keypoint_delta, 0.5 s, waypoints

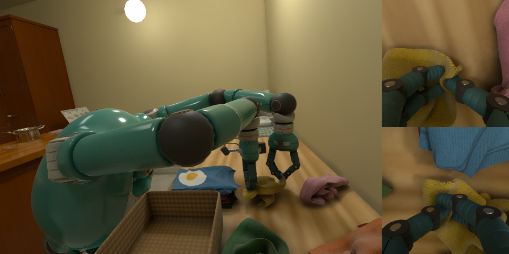R 149 313 584, 1 100 0, 14 0 99, 0, tips 0 -3 144, 12 -3 145, -12 14 146. L 268 319 645, -5 100 2, 81 5 -58, 0, tips 0 8 145, 12 -9 145, -12 -7 144. Base. Camera 1156, -2 18 98, 99 12 0

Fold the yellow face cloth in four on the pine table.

R500493500500499500500499500t500527480i500480487m500474488 L500493500500499500500499500t500471482i500523488m500519490 B500500500
